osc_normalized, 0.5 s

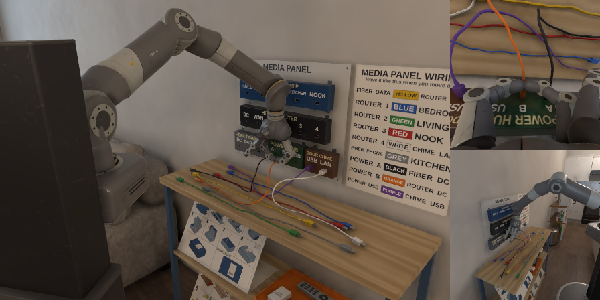R 666 -355 112, 13 -2 -99, 51 86 5, 0, tips 0 -14 159, 30 121 160, 0 8 160, -30 126 156. Base. Camera -561 -465 582, 92 23 -33, 23 -97 -3

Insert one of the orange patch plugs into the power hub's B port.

[0.038, -0.027, 0.003, -0.052, -0.084, 0.014, 1.00, 0.000, 0.000, 0.000, 0.000, 0.000, 0.000, 0.000, 0.000, 0.000, 0.000, 0.000, 0.000, 0.000, 0.000, 0.000]
